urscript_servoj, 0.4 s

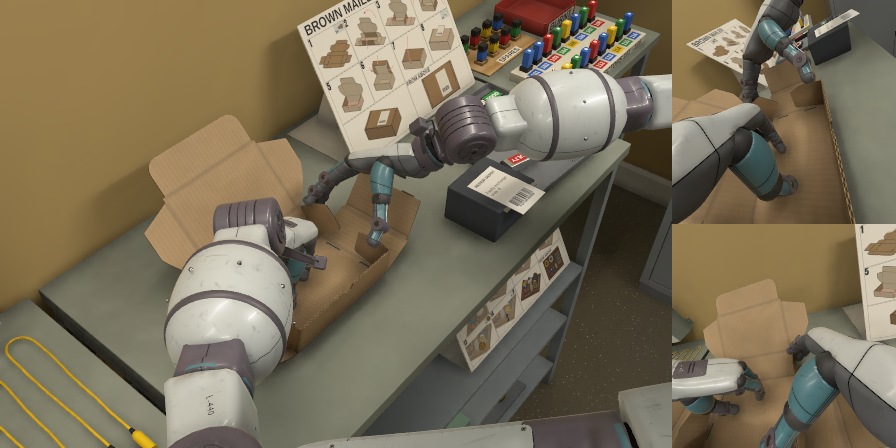R joints 78 49 -69 107 48 -43 93, 751 -63 88, 3 73 -69, 97 -20 -17, 119, tips 21 -22 147, 31 141 148, 6 139 150. L joints 93 40 -84 91 85 -47 -19, 752 51 23, 1 0 -100, -41 91 0, 27, tips 21 -23 153, 23 -87 154, 8 -54 92. Torso joints 468. Base. Camera 141 670 952, 48 -56 -68, -76 -65 0
servoj([1.3556, 0.8592, -1.1974, 1.8737, 0.8324, -0.7466, 1.6200]) # right
rq_move(0) # right
set_thumb([0.021, -0.022, 0.147]) # right
set_index([0.031, 0.141, 0.148]) # right
set_middle([0.006, 0.139, 0.150]) # right
servoj([1.6236, 0.6894, -1.4738, 1.5925, 1.4754, -0.8122, -0.3275]) # left
rq_move(197) # left
set_thumb([0.021, -0.023, 0.153]) # left
set_index([0.023, -0.087, 0.154]) # left
set_middle([0.008, -0.054, 0.092]) # left
set_torso([0.468])
set_base([0.000, 0.000, 0.0000])

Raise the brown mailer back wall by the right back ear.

servoj([1.3671, 0.8645, -1.2136, 1.8807, 0.8330, -0.7458, 1.6349]) # right
set_thumb([0.021, -0.022, 0.146]) # right
set_index([0.028, 0.135, 0.149]) # right
set_middle([0.006, 0.139, 0.149]) # right
servoj([1.6063, 0.6834, -1.4804, 1.5759, 1.4727, -0.7968, -0.3429]) # left
rq_move(200) # left
set_thumb([0.021, -0.027, 0.153]) # left
set_index([0.022, -0.089, 0.155]) # left
set_torso([0.466])
